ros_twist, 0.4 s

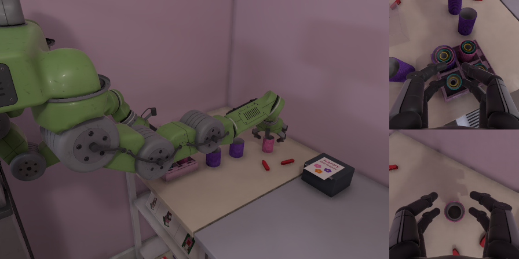R 829 -43 71, 53 36 -77, 57 -82 0, 61, tips 18 -39 147, 18 38 147, -18 38 147, -18 -38 147. L 422 117 74, 59 -25 -77, -39 -92 0, 27, tips 18 21 146, 18 -22 147, -18 -22 146, -18 22 146. Base. Camera -31 -724 654, 51 72 -47, 81 -58 1

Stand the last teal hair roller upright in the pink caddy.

right_twist: {linear: {x: 0.000, y: 0.000, z: -0.009}, angular: {x: 0.00, y: 0.00, z: 0.00}}
right_gripper: {position: 0.061}
right_thumb: {thumb_x: 0.000, thumb_y: 0.000, thumb_z: 0.000}
right_index: {index_x: 0.000, index_y: 0.000, index_z: 0.000}
right_middle: {middle_x: 0.000, middle_y: 0.000, middle_z: 0.000}
right_ring: {ring_x: 0.000, ring_y: 0.000, ring_z: 0.000}
left_twist: {linear: {x: 0.000, y: 0.001, z: -0.006}, angular: {x: 0.00, y: 0.00, z: 0.00}}
left_gripper: {position: 0.027}
left_thumb: {thumb_x: 0.000, thumb_y: 0.000, thumb_z: 0.000}
left_index: {index_x: 0.000, index_y: 0.000, index_z: 0.000}
left_middle: {middle_x: 0.000, middle_y: 0.003, middle_z: 0.003}
left_ring: {ring_x: 0.000, ring_y: 0.000, ring_z: 0.000}
cmd_vel: {linear: {x: 0.000, y: 0.000}, angular: {z: 0.000}}
